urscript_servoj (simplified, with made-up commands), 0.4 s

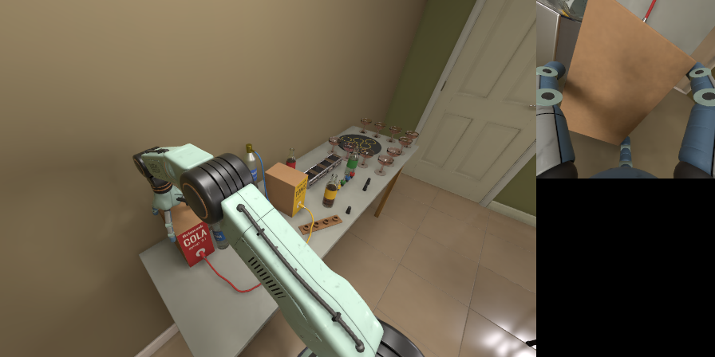R joints -10 51 56 -1 69 -84, 641 112 188, -1 -1 -100, -7 100 -1, 142, tips 0 -92 141, 78 45 142, -80 46 140. Torso joints 306. Base. Head -38 38. Camera 38 157 771, 62 -49 -62, -62 -79 0
servoj([-0.1747, 0.8834, 0.9700, -0.0255, 1.2046, -1.4590])
rq_move(0)
set_thumb([0.000, -0.092, 0.141])
set_index([0.078, 0.045, 0.142])
set_middle([-0.080, 0.046, 0.140])
set_torso([0.306])
set_base([0.000, 0.000, 0.0000])
set_head([-0.6646, 0.6648])

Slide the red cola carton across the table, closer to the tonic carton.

servoj([-0.1741, 0.8841, 0.9692, -0.0252, 1.2022, -1.4592])
rq_move(61)
set_thumb([0.000, -0.065, 0.150])
set_index([0.044, 0.026, 0.152])
set_middle([-0.046, 0.027, 0.152])
set_base([0.000, 0.000, 0.0001])
